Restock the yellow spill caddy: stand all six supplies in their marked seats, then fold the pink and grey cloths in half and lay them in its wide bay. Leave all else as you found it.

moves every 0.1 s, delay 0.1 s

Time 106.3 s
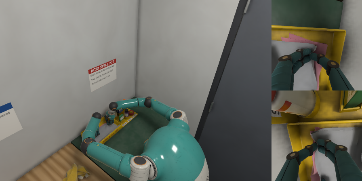C532 R446764530474594521574533442000t500494644i512509646m488510646e534706530 L419763495474594520426467559000t500491640i512477645m488477645e439698409

R498501501
hold
hold
hold
hold
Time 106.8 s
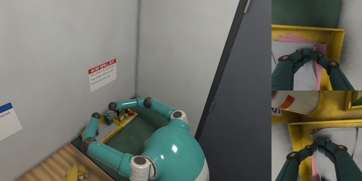C532 R444765531473594521574534442000t500494644i512509646m488510646e533706529 L417763497473594521426466559000t500491640i512477645m488477645e439698410

R502495499 L502495499
R505488497499500499500 L505489497499500499500
R508478494498500497500 L508479495498500497500
R511471492497500496500 L511471492497500495500
R514466490496500495500 L513465490497500494500
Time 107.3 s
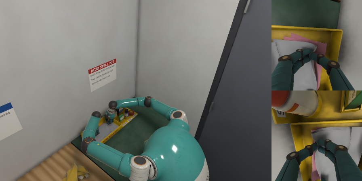C532 R446760529475595519574531441000t500494644i512509646m488510646e534704530 L419759495475595519426469559000t500491640i512477645m488477645e438696409

R515465490496500494500 L514465489496500494500e498477496
R516465488496500493500 L515464489495500494500
R516464488495500493500 L516463488494500493500
R515464489495500492500 L514463489494500493500
